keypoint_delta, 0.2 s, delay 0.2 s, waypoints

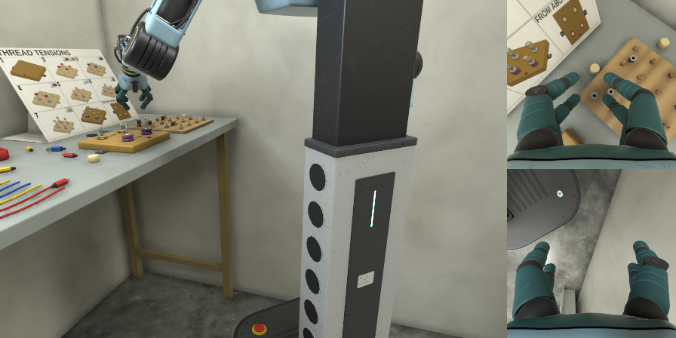R 356 548 1037, -8 98 20, 1 -20 98, 112, tips 19 -66 131, 19 66 131, -19 66 131, -19 -66 131. L -400 143 1158, -25 77 59, 92 0 39, 33, tips 19 24 131, 19 -24 131, -19 -25 131, -19 25 131. Base. Camera 1076, 0 31 95, 100 1 0

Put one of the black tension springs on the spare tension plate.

R502500500496499499497500499t500500500i500500500m500500500r500500500 L501521508498498500506498505t500500500i500500500m500501499r500500500 B500500499
